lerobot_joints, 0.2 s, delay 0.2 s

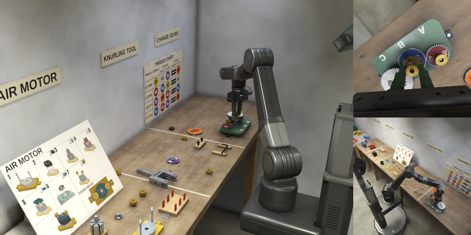R joints 49 46 60 0 74 158, 409 -502 88, 0 0 -100, 45 89 0, 26. Torso joints 392. Base. Camera -173 1366 836, 42 -83 -37, -89 -45 1
{"j1.pos": 48.9, "j2.pos": 45.7, "j3.pos": 60.0, "j4.pos": -0.2, "j5.pos": 74.3, "j6.pos": 158.0, "grip.pos": 24, "t1.pos": 391.6, "forward.pos": 0.0, "left.pos": 0.0, "turn_left.pos": 0.0}

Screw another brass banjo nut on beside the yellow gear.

{"j1.pos": 49.0, "j2.pos": 45.8, "j3.pos": 59.9, "j4.pos": -0.1, "j5.pos": 74.4, "j6.pos": 167.7, "grip.pos": 38, "t1.pos": 391.6, "forward.pos": 0.0, "left.pos": -0.1, "turn_left.pos": 0.0}
